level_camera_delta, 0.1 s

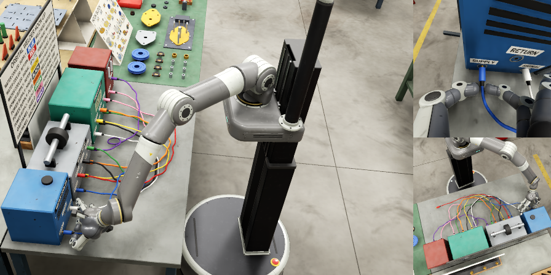R -354 1456 1015, -64 75 16, 7 -15 99, 10, tips 0 -18 158, 30 124 158, 0 15 160, -30 125 156. Base. Camera 1490, 6 67 74, 100 -9 0

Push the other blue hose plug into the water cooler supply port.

R501501500500500500492t500504500i500502499m500495500r500500500 B500500500
